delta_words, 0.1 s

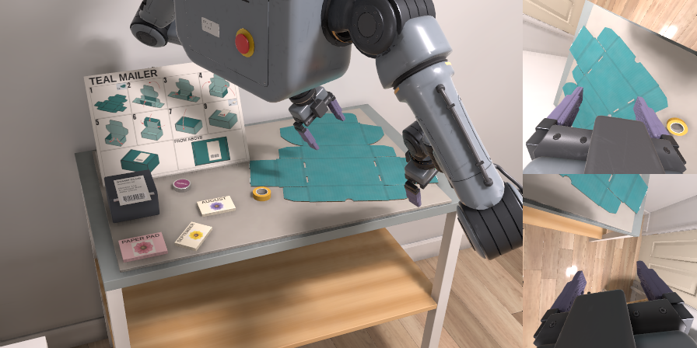R 381 825 1225, 26 85 45, 66 -50 56, 94. L 169 824 1470, 48 85 19, -66 50 -56, 94. Base. Camera 1016, 0 55 84, 100 0 0

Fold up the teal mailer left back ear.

R right 0 tipaway 0 L right 0 tipaway 0 B524476568
